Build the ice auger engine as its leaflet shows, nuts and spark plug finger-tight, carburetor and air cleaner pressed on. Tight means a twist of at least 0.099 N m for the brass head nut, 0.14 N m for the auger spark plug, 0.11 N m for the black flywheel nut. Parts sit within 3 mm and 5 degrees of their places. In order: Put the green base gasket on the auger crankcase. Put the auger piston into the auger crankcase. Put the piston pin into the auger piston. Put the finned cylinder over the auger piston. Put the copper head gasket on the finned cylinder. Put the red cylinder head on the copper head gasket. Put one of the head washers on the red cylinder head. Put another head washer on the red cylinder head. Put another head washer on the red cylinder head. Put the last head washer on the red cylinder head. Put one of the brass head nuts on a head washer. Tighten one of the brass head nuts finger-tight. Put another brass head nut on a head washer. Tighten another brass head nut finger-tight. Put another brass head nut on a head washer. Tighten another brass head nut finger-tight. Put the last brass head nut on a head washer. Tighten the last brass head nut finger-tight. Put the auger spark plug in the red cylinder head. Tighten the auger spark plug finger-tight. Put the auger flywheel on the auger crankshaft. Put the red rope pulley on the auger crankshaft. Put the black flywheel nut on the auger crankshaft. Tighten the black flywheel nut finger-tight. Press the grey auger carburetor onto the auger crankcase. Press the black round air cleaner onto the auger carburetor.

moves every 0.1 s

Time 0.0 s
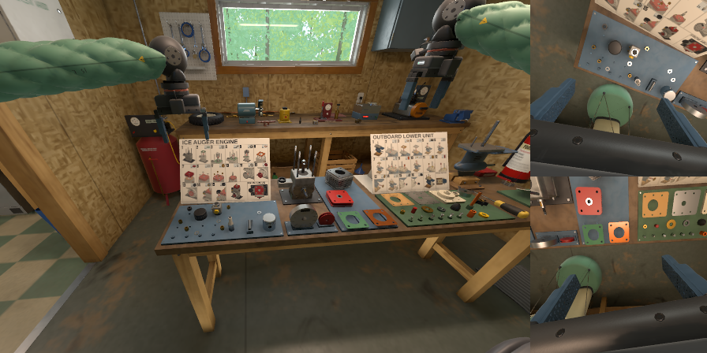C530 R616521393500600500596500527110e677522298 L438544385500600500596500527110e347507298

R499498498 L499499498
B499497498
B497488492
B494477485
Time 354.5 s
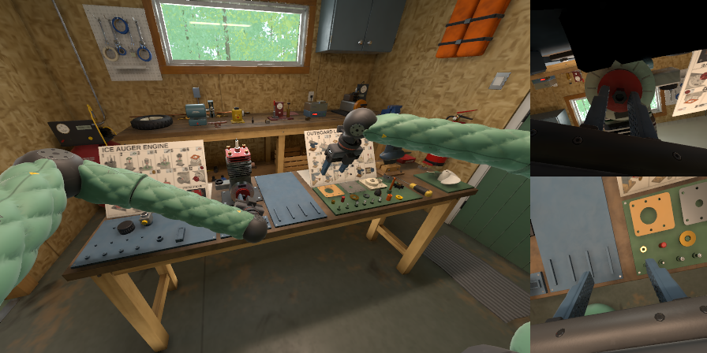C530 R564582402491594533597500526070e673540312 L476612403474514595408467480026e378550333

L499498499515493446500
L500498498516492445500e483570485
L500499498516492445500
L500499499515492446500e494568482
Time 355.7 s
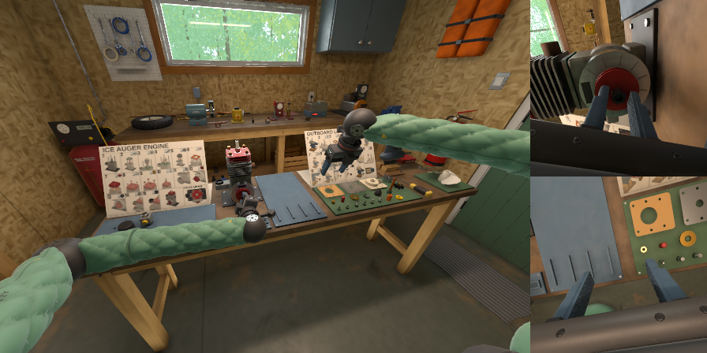C530 R564582402491594533597500526070e673540313 L476613403474514596470593478026e368602318

hold
hold
L500499499499500504496
L500499499494503522500
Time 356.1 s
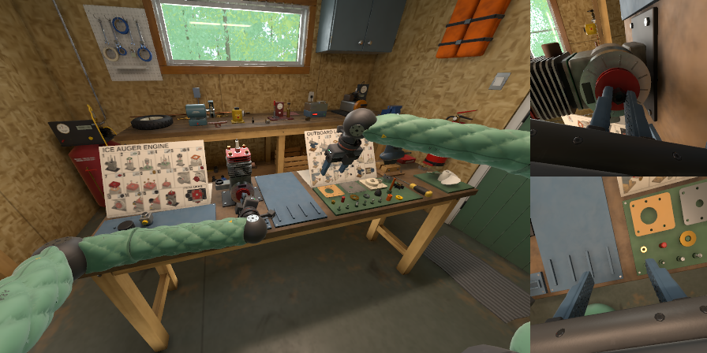C530 R564582402491594533597500526070e673540313 L476612403474513596469592478017e368602319

L500499499488506542500e502451519
L500499499486508553500
L500499499486508554500e509437521
L500499499485508554500
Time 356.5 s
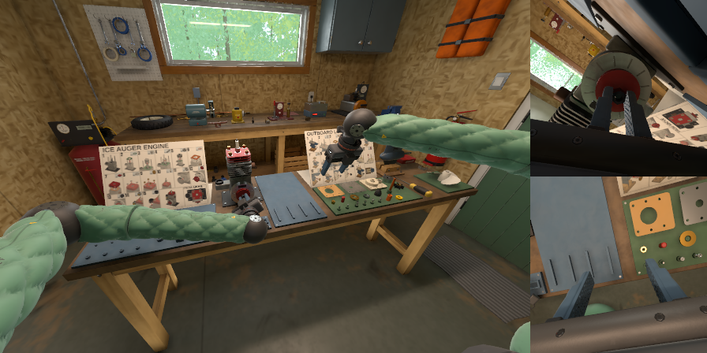C530 R564582402491594533597500526070e673540313 L476612403474513596411536471017e370578327

L500499499485508554500e520433519
L500498499486509554500
L500498499486509555500
L500498499486508554500e533435512
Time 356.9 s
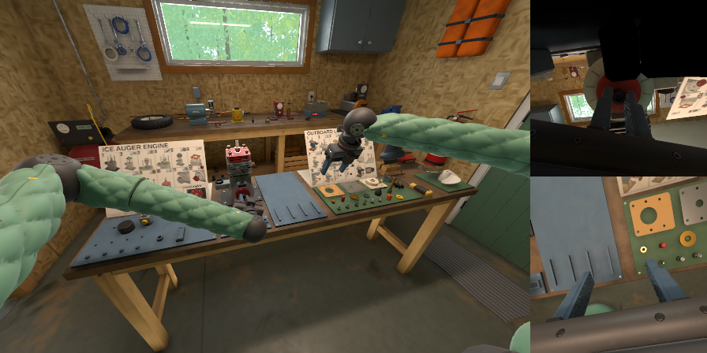C530 R564582402491594533597500526070e673539313 L476612403474513596412455482017e378549333

L500498499485509555500
L501498499485509554500
L501498499486509553500
L501498500486509554500e559439503
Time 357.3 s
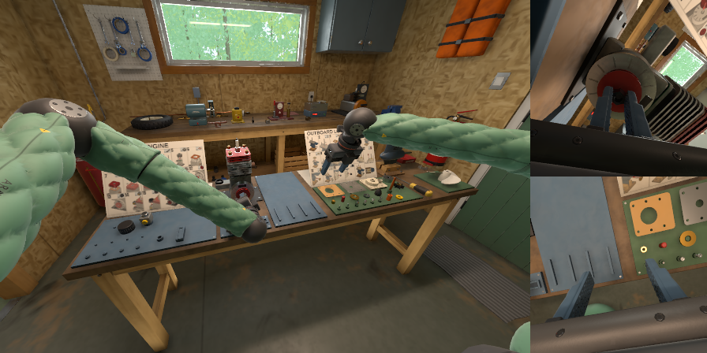C530 R564582402491594533597500526070e673539313 L476612403474514596462408503017e396521336

L501498500486508552500e558448500
L501498500488507543500e534472499
L501498499492505531500e519489500
L500499499495503517500
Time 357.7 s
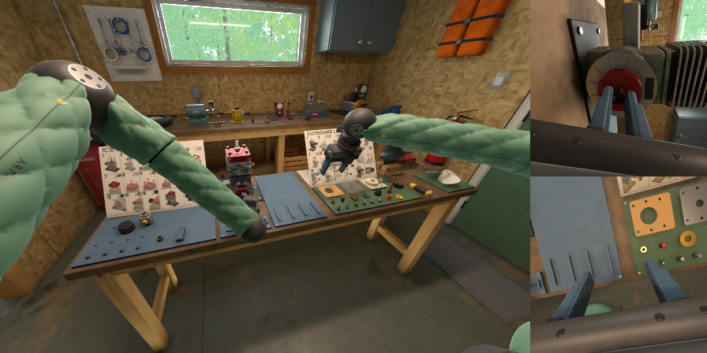C530 R564582402491594533597500526070e673539313 L475612403474514596524405520017e411506336

hold
L501499499499501501500
hold
L501499499500501499510
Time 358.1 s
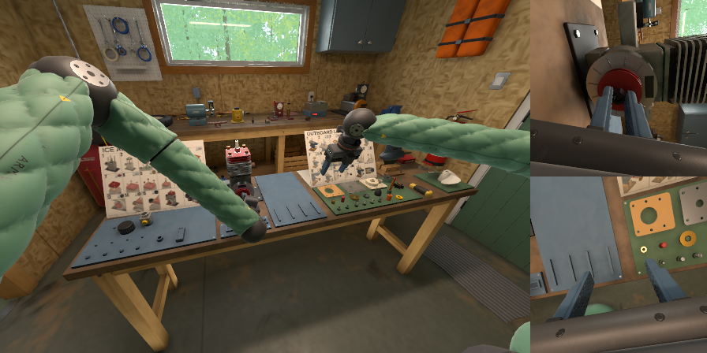C530 R564582402491594533597500526070e673539313 L475612403474514596530407521017e413505335

L501499499500501499509
hold
L500498499
L499498499501499496500
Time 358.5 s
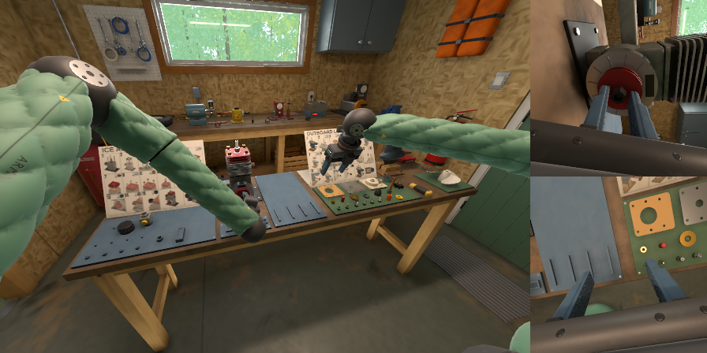C530 R564582402491594533597500526070e673539313 L476612403475514596529407521026e413505335

L499498499506496478500
L500499499511494458500
L498500499514493447500
L498499499515492446500
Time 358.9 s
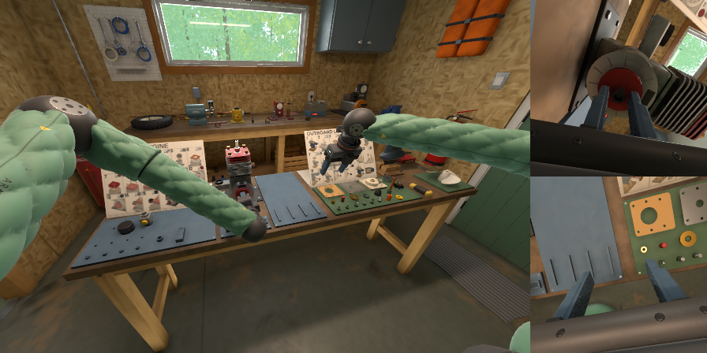C530 R564582402491594533597500526070e673539313 L476612403475514596469405506026e397520336

L499499499515492446500
L500499499515492446500
L500498499515493446500
L499499499515493446500
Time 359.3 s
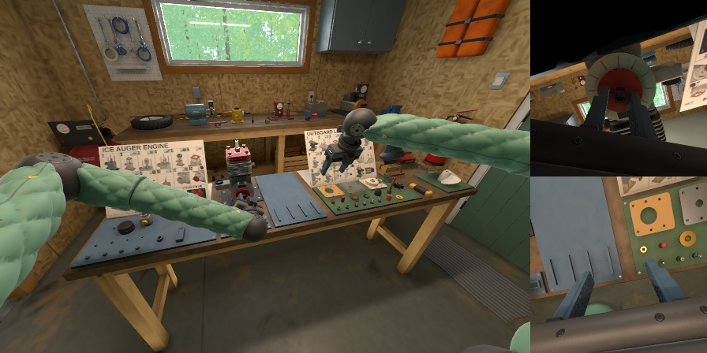C530 R564582402491594533597500526070e673540312 L476612403474515596411457483026e378549333

L499499499515492445500e476570487
L499499499516492445500
L500499499516492445500
L499499498515492446500e493568482
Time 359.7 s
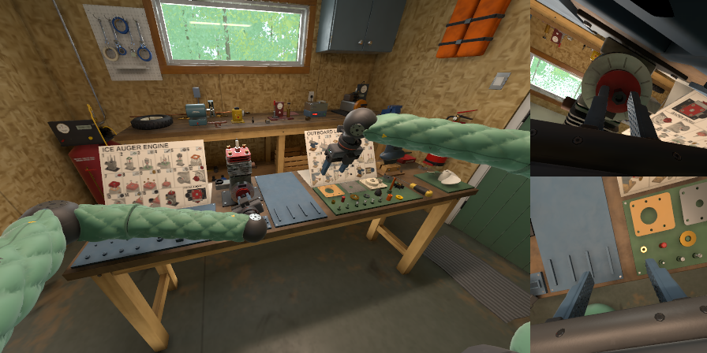C530 R564582402491594533597500526070e673540312 L476612403474515595412538470026e369578326

L500499498515492446500
L500499499515492448500
L499499499513493456500e504553482
L499499499510495468500
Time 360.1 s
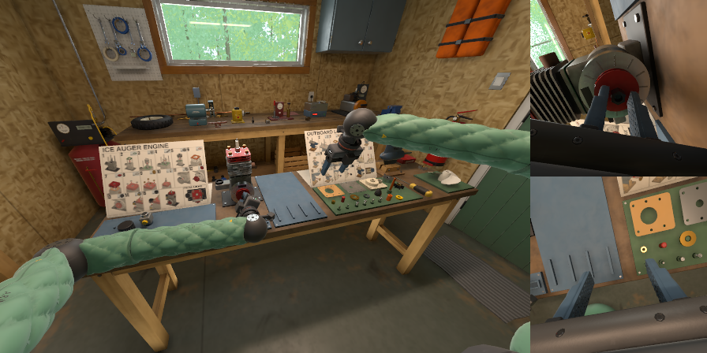C530 R564582402491594533597500526070e673540312 L476612403474514595462589476026e369603318

L500498499506498483500
hold
hold
L499498499500500500488
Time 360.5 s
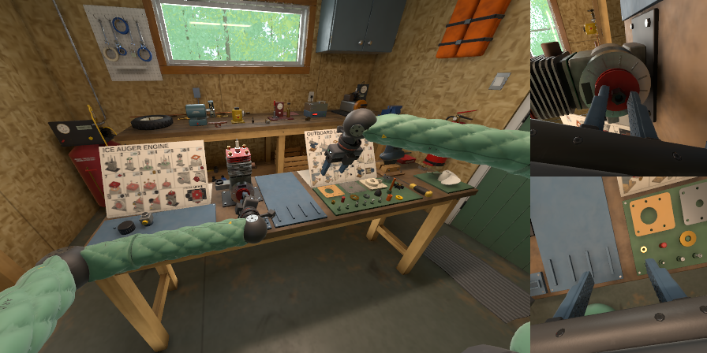C530 R564582402491594533597500526070e673540313 L476613403474514596470593479026e369608316

hold
hold
hold
L500499498499501504500
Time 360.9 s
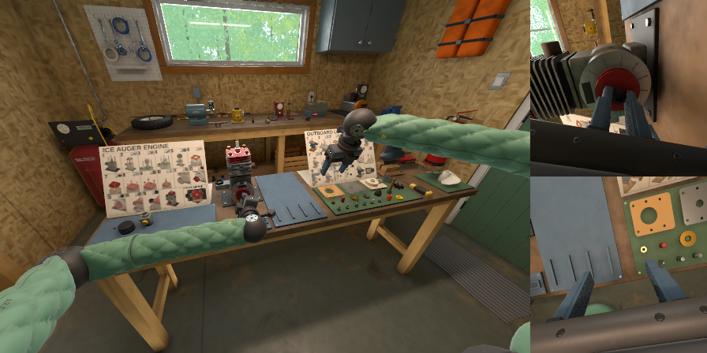C530 R564582402491594533597500526070e673540313 L476612403474514596470593478017e369608316

L500499498494503522496
L500499499489506542500e499452520
L500499499486508552500
L500499499485508554500e505435523
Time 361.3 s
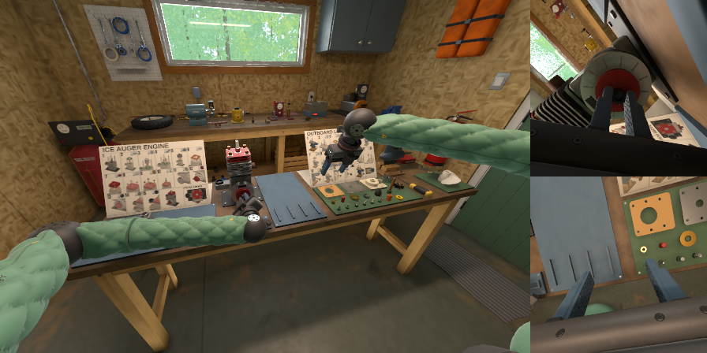C530 R564582402491594533597500526070e673540313 L476612403474513596421554471017e368591322

L500499499485508555500
L500499499486508554500
L500498499486509554500e518434517
Re497498504 L500498499485508554500
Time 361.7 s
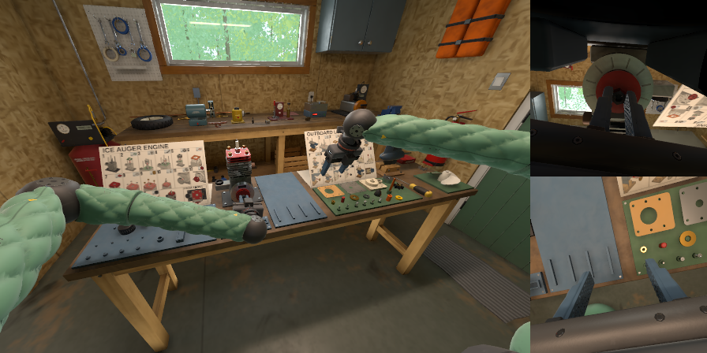C530 R564583402491594533597500526070e673540312 L476614403474514596406475478017e373564330

L500498499486508554500e531433515
L501498499486509554500
L501498499485509554500
L501498499486509553500
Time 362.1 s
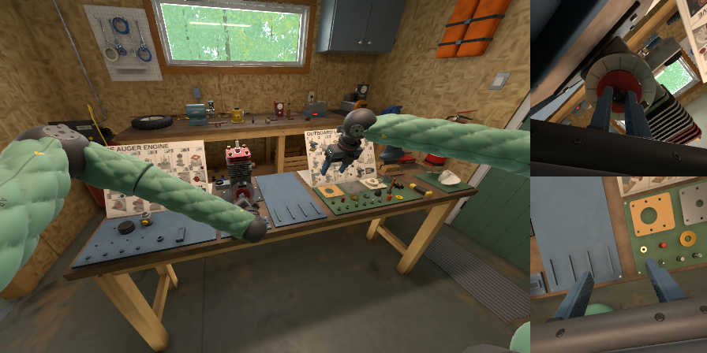C530 R564582402491594533597500526070e673539313 L476613403474514596445417497017e387534336

L501498499486509553500
L501498499486508552500
L501498499488507542500
L501498499491505532510
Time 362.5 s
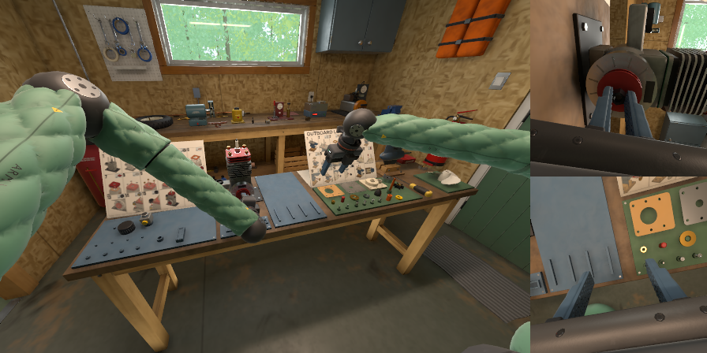C530 R564582402491594533597500526070e673539313 L475613403474514596520404519017e406511336

L501499499495503517509
hold
L500498499500501500500
L500498499501500496500
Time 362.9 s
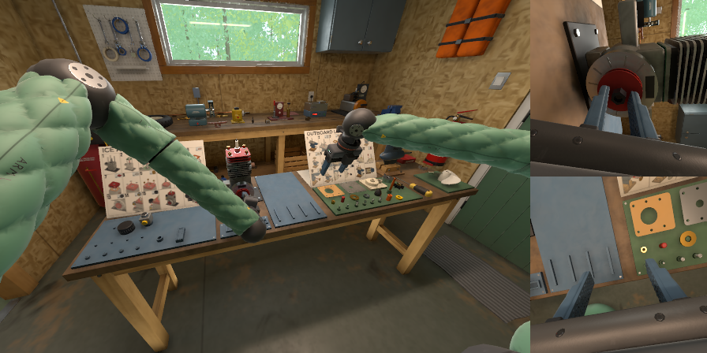C530 R564582402491594533597500526070e673539313 L475613403475514596529407521026e412506335

L500498498506497478500
L500499498511494457500
L498500499514493448500
L498499499515492445500
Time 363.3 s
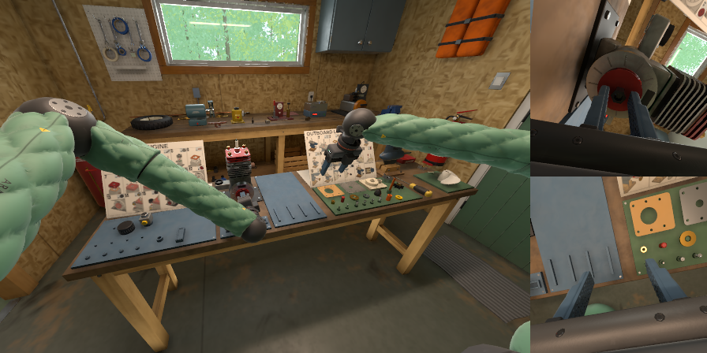C530 R564582402491594533597500526070e673539313 L476613403475514596469405506026e396521336

L499499499515492445500
L500499499515492445500
L500498499515492446500e468567492
L500499499515492447500
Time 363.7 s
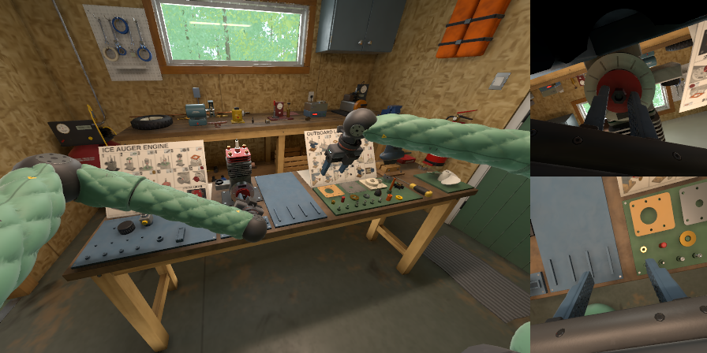C530 R564582402491594533597500526070e673539312 L476612403474515595411458482026e378549333

L500499499516492446500
L499500499516492446500
L499499499515492445500e487570483
L499499498515493446500
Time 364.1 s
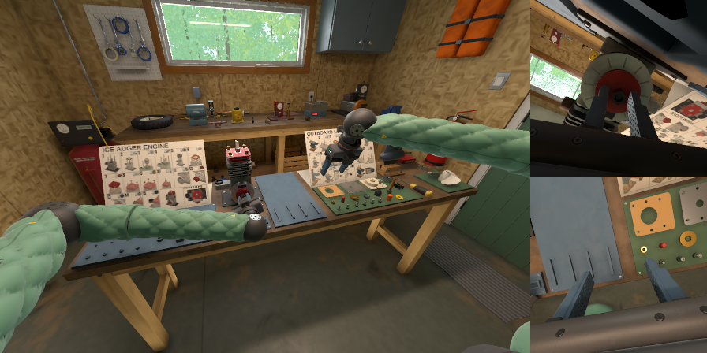C530 R564582402491594533597500526070e673539312 L476612403474515595409529470026e369578326

L500499498516493447500e497566480
L500499499515492448500
L500499499512493456500e505552483
L499499499509496469500
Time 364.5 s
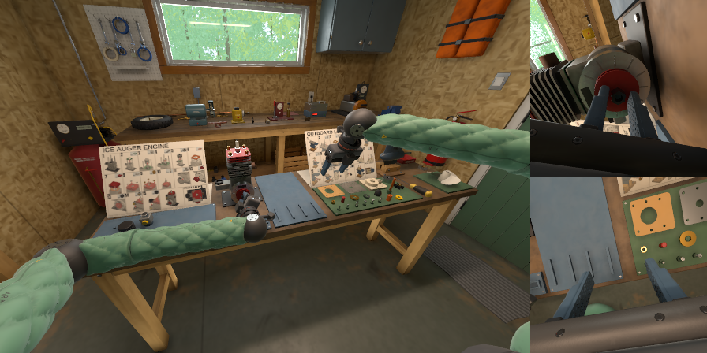C530 R564582402491594533597500526070e673539312 L476613403474515595461589476026e369603318

L500498499506498483500
hold
hold
L500498499500500500488
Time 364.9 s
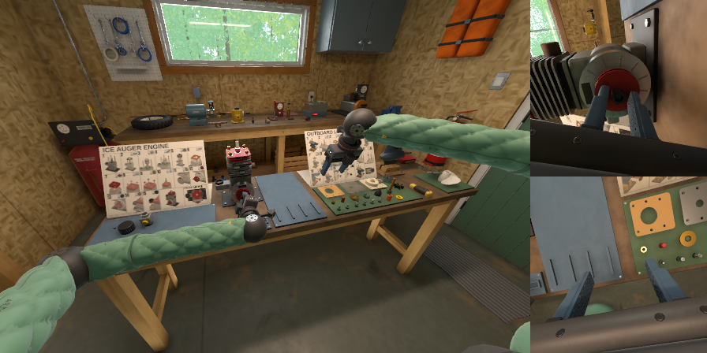C530 R564582402491594533597500526070e673539312 L476613403474514596470593478026e369608316

hold
hold
hold
L499499499499500504500
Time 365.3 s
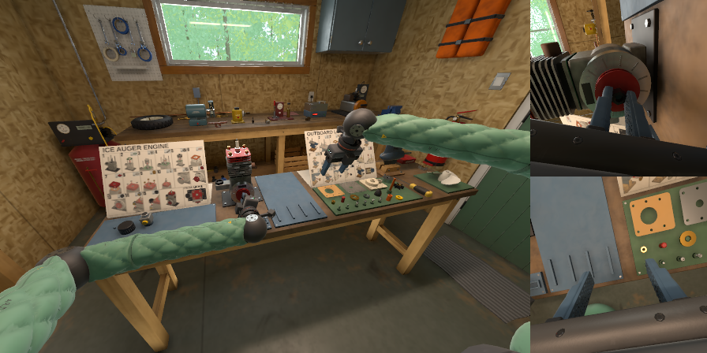C530 R564582402491594533597500526070e673539313 L476613403474514596470593478017e369608316

L499499499495503522496
L500499499489506542500e497453519
L500499499486508552500
L500498499486508553500e504437522
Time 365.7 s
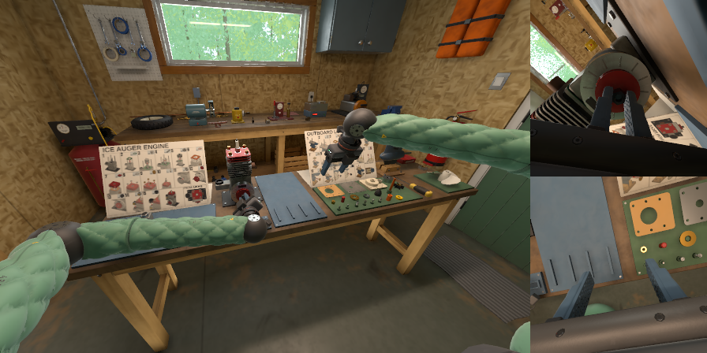C530 R564582402491594533597500526070e673539313 L476612403474513596421554471017e368591322

L500498499486508554500
L500498499486508554500e515434520
L500498499486508553500
L500498499486508553500
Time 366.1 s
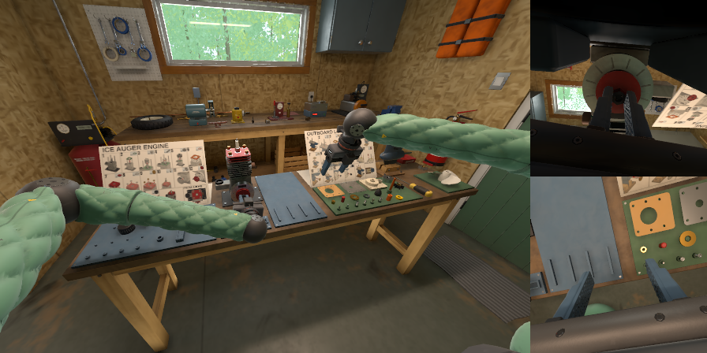C530 R564582402491594533597500526070e673539312 L476613403474514596406475478017e373563330

L500498499486509555500e531431515
L500498500485509555500
L501498500485509554500
L501498500486509553500
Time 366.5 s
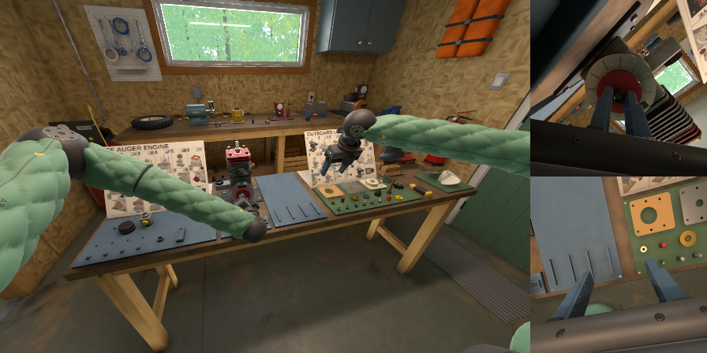C530 R564582402491594533597500526070e673539313 L476613404474514596453412500017e386535336

L501498499486509554500
L501498499486508551500
L501498499488507543500
L501498499491505531500
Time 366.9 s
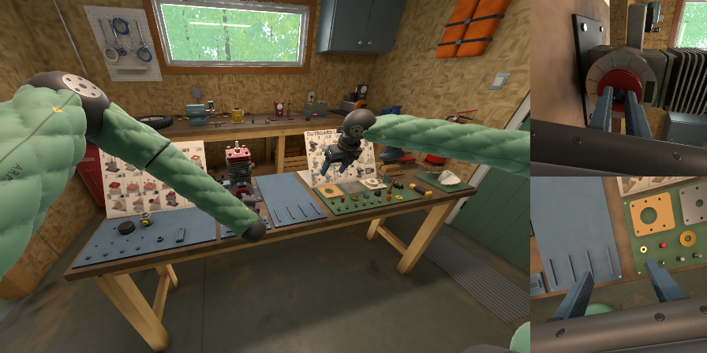C530 R564583402491594533597500526070e673539313 L475613404474514596521404519017e407511336

L501499499496503516500
hold
hold
hold
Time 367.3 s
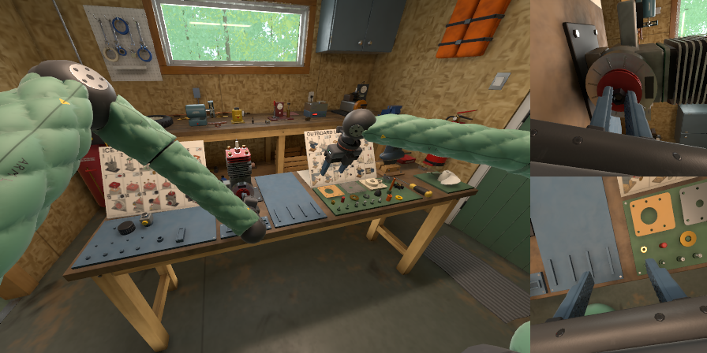C530 R564582402491594533597500526070e673539313 L475613403474513596530407521017e412506336

L501499499499500500510
L501499499499500500509
hold
hold
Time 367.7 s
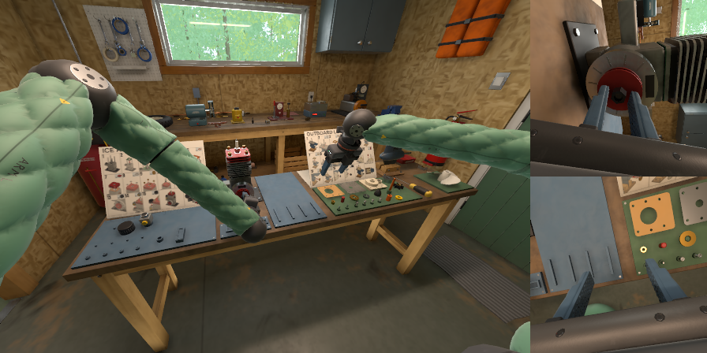C530 R564582402491594533597500526070e673539312 L476613403474514596530407522027e412506336

L499498499501500496500
L499498499506497477500
L499499499511494457500
L498500499514492448500
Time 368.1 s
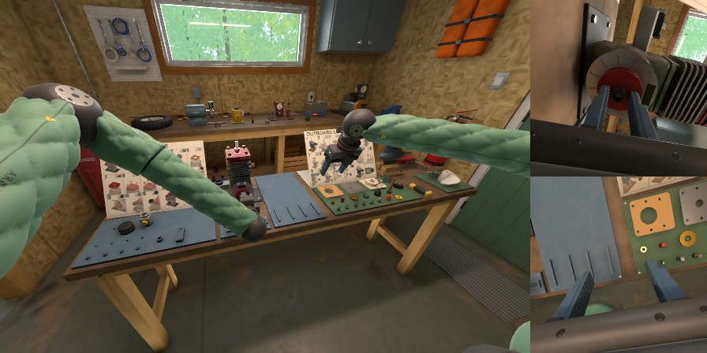C530 R564582402491594533597500526070e673539313 L476613404475515596488401512026e401515336

L499499499515492445500
L500499499515492446500
L499499499515492445500
L499499499516492446500
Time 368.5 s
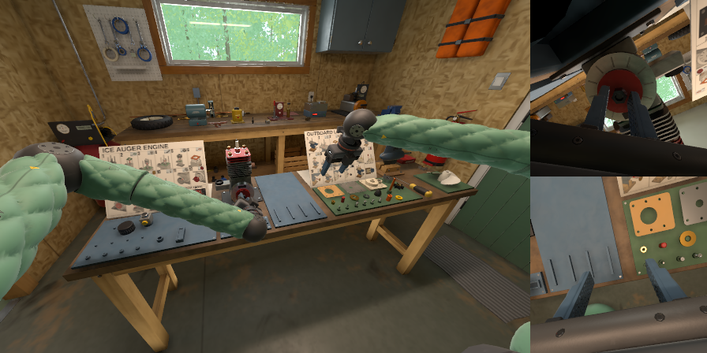C530 R564582402491594533597500526070e673539312 L476613404474515595421440488026e381543334

Re498499503 L499499499516492447500e473569489
L500499498515492446500
L500499498515493446500e483568485
Re497501505 L499499499516492446500
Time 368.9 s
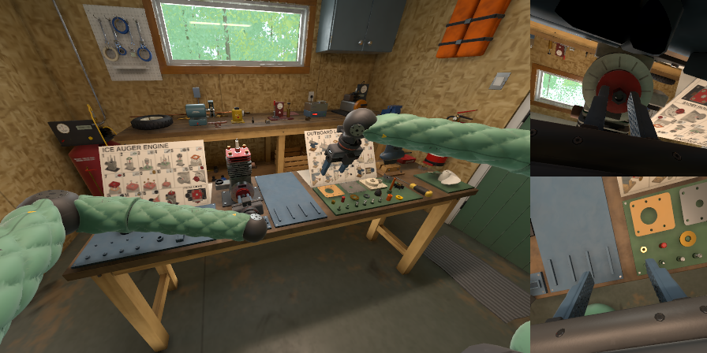C530 R564582402491594533597500526070e673539312 L476612403474514595406518472026e371571328

L499499499516492446500
L500500499515492445500e496568480
L500499499515493448500
L500499499513494457500
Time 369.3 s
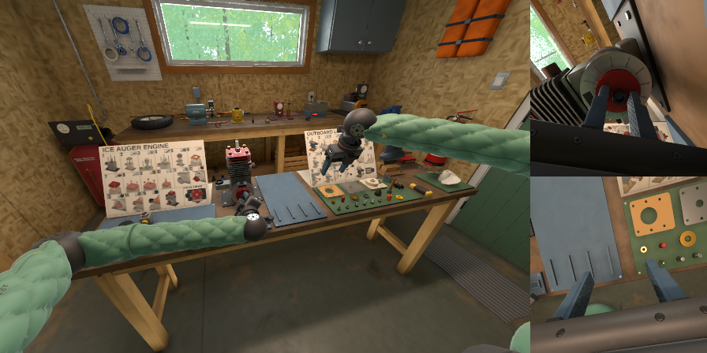C530 R564582402491594533597500526070e673539312 L476612404474514596451583474026e368598320

L499499498509495468500
L500498499505498483500
L500499499
hold
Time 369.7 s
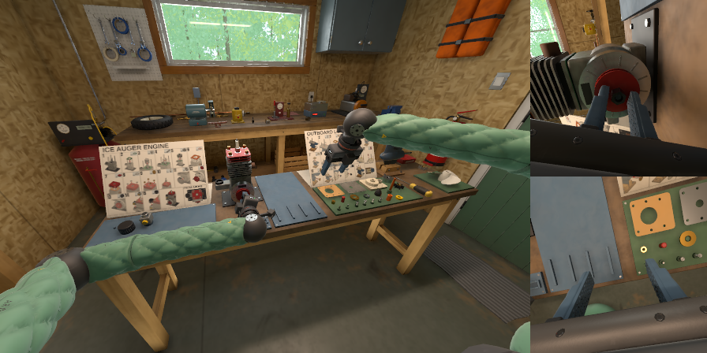C530 R564582402491594533597500526070e673539312 L476613404474514596470593478026e369609316

L500498498501500500488
hold
hold
L499499499
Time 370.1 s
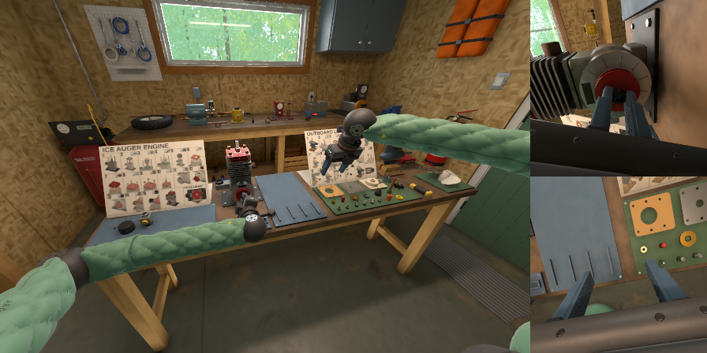C530 R564582402491594533597500526070e673539313 L476612404474513596470593479017e369609316

L499499499499500504500e501494504
L500499499494503522496e499471513
L500499499488506542500
L500499499486508552500
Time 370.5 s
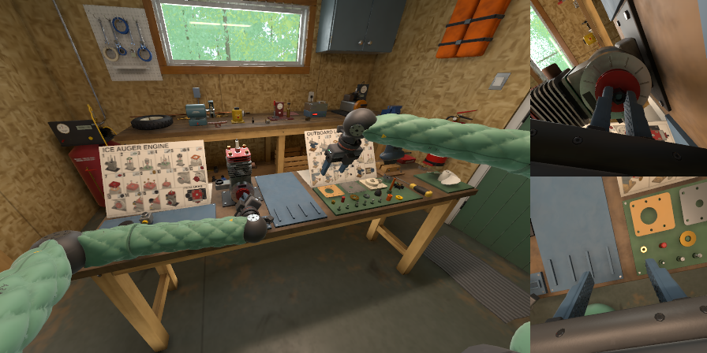C530 R564582402491594533597500526070e673539313 L476612404474514596434570472017e368598320

L500499499486508554500e505438522
L500498499486508554500
L500498500486508553500e513435519
L500498500485508554500
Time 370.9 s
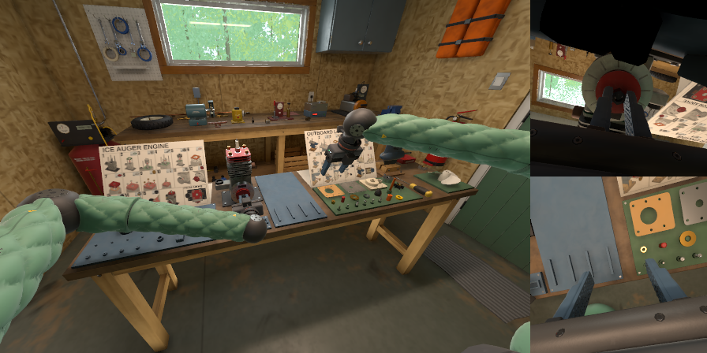C530 R564582402491594533597500526070e673539313 L476613404474514596403495474017e371571329

L500498500486508554500
L500498500486509554500e528433514
L500498500486509554500
L501498500485509555500
